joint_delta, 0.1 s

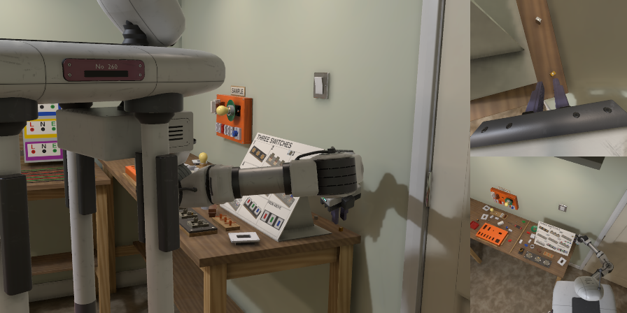R joints 58 98 -96 96 -84 53 -35, 857 -26 904, 41 30 -86, 89 -34 30, 19. Torso joints 606. Base. Camera -399 -904 1348, 67 72 -17, 73 -68 1

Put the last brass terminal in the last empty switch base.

R456508481465494539393500 B500500500
